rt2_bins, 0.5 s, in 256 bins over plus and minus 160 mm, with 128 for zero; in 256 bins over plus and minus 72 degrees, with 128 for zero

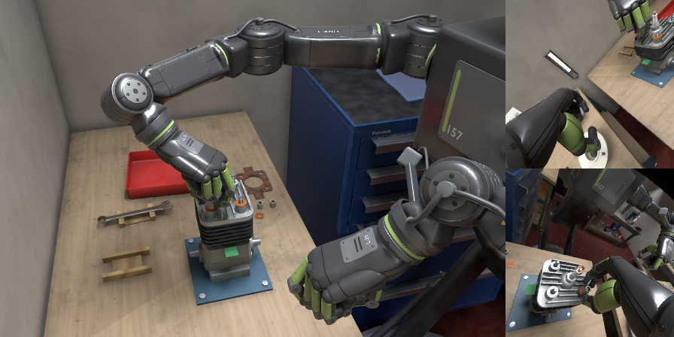R 503 -165 205, -6 5 -100, -80 59 8, 17, tips 15 31 124, 24 62 125, 7 63 125, -10 40 66, -21 39 60. L 434 136 233, 1 0 -100, -92 39 0, 18, tips 17 -23 106, 17 -70 108, 6 -44 74, -10 -40 66, -21 -39 60. Base. Camera 666 440 706, -31 -76 -57, -93 38 0

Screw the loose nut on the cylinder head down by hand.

0 128 129 128 127 127 120 240 128 131 128 127 123 128 128 123 128 128 128 128 128 128 128 128 128 128 128 128 128 206 128 128 128 128 128 128 128 128 128 128 128 128 128 128 128 128 128 128
